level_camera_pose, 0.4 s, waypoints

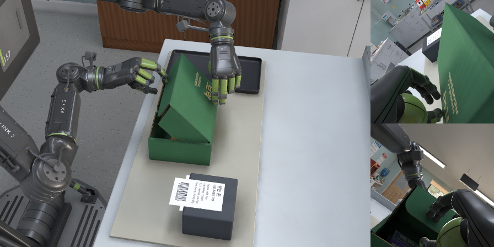R -65 785 967, 82 56 -3, 56 -83 0, 33, tips 15 23 124, 24 72 126, 6 71 126, -10 40 66, -22 40 60. L 92 820 956, 2 98 -19, -7 20 98, 13, tips 14 -33 124, 24 -61 125, 6 -61 125, -10 -40 66, -22 -39 59. Base. Camera 925, 0 69 72, 100 -1 0
R484696492582556497556417500033t500500500i500500500m500500500r500500500l500500500 L523705489502598481493520598013t500500500i500500500m500500500r500500500l500500500 B500500500

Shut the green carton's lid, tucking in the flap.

R484696492583556497556417499034t500499500m500503500l501500499 L513695491501600493493507599012r500501500
